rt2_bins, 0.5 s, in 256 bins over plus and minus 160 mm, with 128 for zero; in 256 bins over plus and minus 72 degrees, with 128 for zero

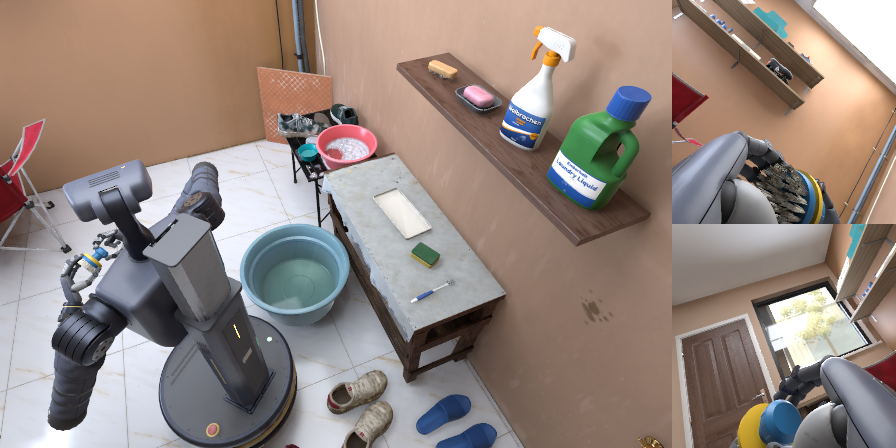R 459 -65 722, 10 99 3, 71 -9 70, 37, tips 11 22 124, 24 72 125, 6 74 126, -10 43 56, -22 41 50. L 467 -7 716, -13 -98 16, -86 3 -50, 55, tips 18 -13 124, 21 -83 125, 3 -84 125, -13 -78 121, -28 -78 110. Base. Camera -660 338 1847, 29 -59 -76, -90 -43 -1

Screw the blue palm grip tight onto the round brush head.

0 128 128 129 130 143 126 198 131 127 129 128 128 128 128 128 128 128 128 128 128 128 128 128 128 128 128 128 128 150 128 113 123 128 137 126 128 134 127 128 129 128 128 128 128 128 128 128
